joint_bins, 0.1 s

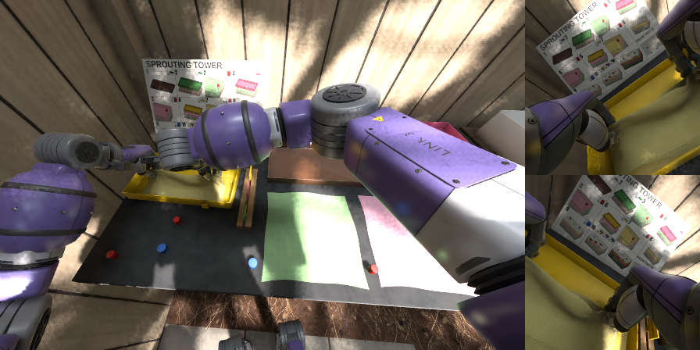R joints 110 4 -101 87 46 -87 107, 544 70 60, 1 0 -100, 95 -31 0, 2, tips 15 30 124, 21 45 124, 5 48 125, -12 47 122. L joints 57 33 -15 97 40 -77 0, 581 245 56, 1 0 -100, -95 31 -1, 2, tips 15 -43 121, 21 -58 124, 4 -61 124, -13 -57 122. Torso joints 408. Base. Camera 169 -16 482, 61 -13 -78, -21 -98 0

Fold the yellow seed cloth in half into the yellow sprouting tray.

128 128 126 126 129 130 128 0 128 128 128 128 128 128 128 128 128 128 128 128 129 127 127 126 127 129 128 0 128 128 128 128 128 128 128 128 128 128 128 128 128 128 128 128
